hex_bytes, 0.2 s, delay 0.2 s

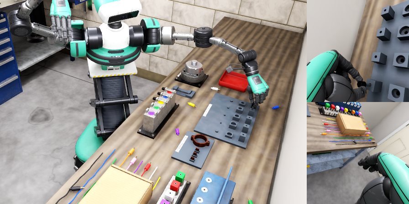R -316 505 1176, 0 100 0, 27 0 -96, 96, tips 15 -12 123, 21 106 124, 4 106 125, -13 107 122, -28 104 102. L 524 785 1156, 19 98 7, -32 -1 95, 1, tips 15 -34 124, 16 -57 125, 6 -44 72, -10 -40 64, -21 -40 58. Base. Camera 1744, 4 57 82, 100 -7 0

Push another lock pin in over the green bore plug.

8008008008008008000008008008008008008008008008008008008008008008007FD80E6AD8177C6825FEB8008008008008008008017FF7EA8018027E97FD7FE7F4800800800
